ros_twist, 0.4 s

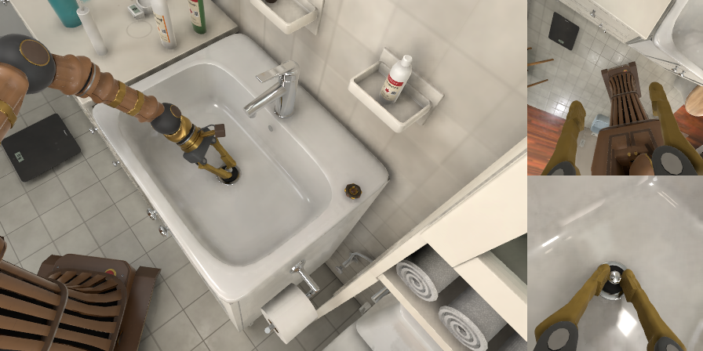R 425 -520 29, -13 -66 -74, -98 19 0, 18. L 430 -11 418, 0 0 -100, 0 -100 0, 100. Camera -17 -640 864, 46 2 -89, 12 -99 3

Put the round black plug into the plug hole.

right_twist: {linear: {x: 0.000, y: 0.000, z: 0.000}, angular: {x: 0.00, y: 0.00, z: 0.00}}
right_gripper: {position: 0.044}
left_twist: {linear: {x: 0.000, y: 0.000, z: 0.000}, angular: {x: 0.00, y: 0.00, z: 0.00}}
left_gripper: {position: 0.100}
